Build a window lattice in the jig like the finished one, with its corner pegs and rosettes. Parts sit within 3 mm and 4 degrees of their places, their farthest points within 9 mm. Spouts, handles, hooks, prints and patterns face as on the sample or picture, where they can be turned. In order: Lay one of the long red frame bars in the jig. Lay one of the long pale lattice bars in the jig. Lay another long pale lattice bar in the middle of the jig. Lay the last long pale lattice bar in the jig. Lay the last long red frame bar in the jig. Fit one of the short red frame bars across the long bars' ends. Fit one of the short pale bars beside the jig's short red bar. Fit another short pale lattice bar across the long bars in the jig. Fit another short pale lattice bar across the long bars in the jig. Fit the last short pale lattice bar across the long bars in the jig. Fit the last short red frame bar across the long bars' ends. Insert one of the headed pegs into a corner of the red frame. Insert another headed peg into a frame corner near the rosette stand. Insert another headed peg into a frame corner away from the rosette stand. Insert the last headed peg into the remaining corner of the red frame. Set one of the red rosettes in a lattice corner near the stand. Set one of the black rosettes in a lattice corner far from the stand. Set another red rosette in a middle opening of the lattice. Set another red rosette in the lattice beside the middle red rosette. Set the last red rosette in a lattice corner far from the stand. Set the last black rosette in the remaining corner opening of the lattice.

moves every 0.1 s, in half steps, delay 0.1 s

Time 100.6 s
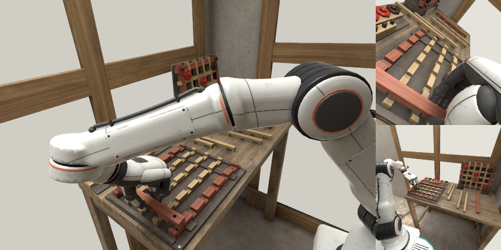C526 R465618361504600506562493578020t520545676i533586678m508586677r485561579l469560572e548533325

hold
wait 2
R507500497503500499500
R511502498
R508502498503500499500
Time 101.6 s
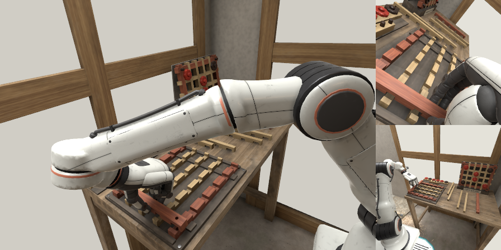C526 R467619361504600508562491578020t520545676i533586678m508586677r485561579l469560572e548533324

R502504501
R503504499
R504504500
hold
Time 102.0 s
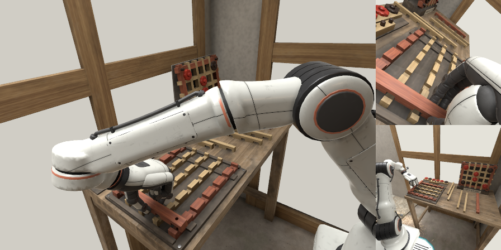C526 R467620361504600508562491578020t520545676i533586678m508586677r485561579l469560572e548533324

R503504499
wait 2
R504498500
R504492500
hold
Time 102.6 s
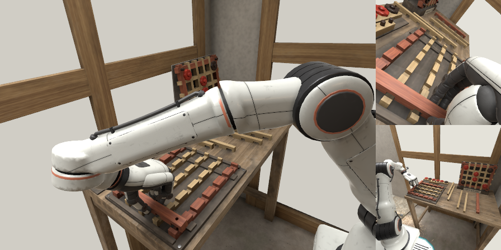C526 R467620361505600508562491578020t520545676i533586678m508586677r485561579l469560572e548533324

hold
R502498501
R502502501
R503506499
R503504499
